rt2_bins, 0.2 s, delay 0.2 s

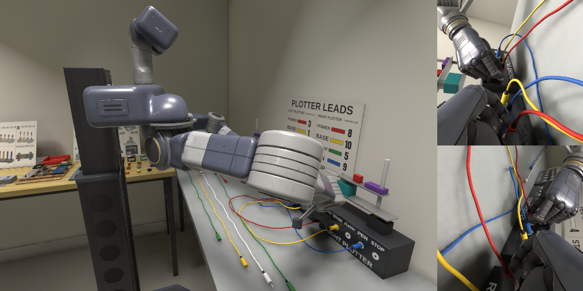R 551 -227 46, 60 0 -80, -2 100 -2, 2, tips 18 34 107, 18 57 108, 6 45 63, -10 43 56, -22 42 51. L 553 -75 47, 62 -15 -77, 3 98 -17, 2, tips 19 -34 107, 19 -57 108, 6 -45 63, -10 -43 56, -22 -42 51. Base. Camera 39 -736 486, 29 92 -27, 95 -30 -1

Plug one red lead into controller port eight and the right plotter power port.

0 122 128 127 128 132 126 233 128 128 128 128 129 128 128 128 128 128 128 128 128 128 128 122 127 127 127 133 129 233 128 129 128 128 128 128 128 128 128 128 128 128 128 128 128 128 128 128
